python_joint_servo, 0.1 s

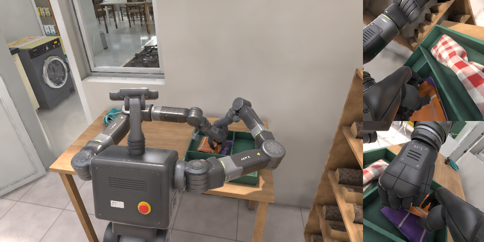R joints 101 60 -68 89 119 -89 -54, 522 -276 804, -11 0 -99, 3 100 -1, 12, tips 15 28 124, 16 66 125, 7 43 74, -10 40 66, -21 39 59. L joints 120 -12 -91 81 89 -52 0, 448 -273 806, 21 -1 -98, 3 100 0, 12, tips 15 -28 125, 16 -65 125, 6 -44 74, -10 -40 66, -22 -39 60. Torso joints 91. Base. Camera -551 -347 1605, 82 21 -53, 20 -98 -6
right.servo_j([1.758, 1.041, -1.193, 1.549, 2.082, -1.556, -0.945])
right.gripper.move(0.012)
right.move_thumb(0.015, 0.028, 0.124)
right.move_index(0.016, 0.066, 0.125)
right.move_middle(0.007, 0.043, 0.074)
right.move_ring(-0.010, 0.040, 0.066)
right.move_little(-0.021, 0.039, 0.059)
left.servo_j([2.092, -0.201, -1.587, 1.406, 1.548, -0.900, 0.007])
left.gripper.move(0.012)
left.move_thumb(0.015, -0.028, 0.125)
left.move_index(0.016, -0.065, 0.125)
left.move_middle(0.006, -0.044, 0.074)
left.move_ring(-0.010, -0.040, 0.066)
left.move_little(-0.022, -0.039, 0.060)
torso.move(0.091)
base.move(0.000, 0.000, 0.000)

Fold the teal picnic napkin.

right.servo_j([1.761, 1.041, -1.191, 1.547, 2.083, -1.559, -0.945])
right.move_index(0.015, 0.065, 0.125)
right.move_middle(0.006, 0.043, 0.074)
left.servo_j([2.093, -0.204, -1.584, 1.403, 1.550, -0.902, 0.005])
left.move_thumb(0.014, -0.027, 0.125)
left.move_little(-0.021, -0.039, 0.060)
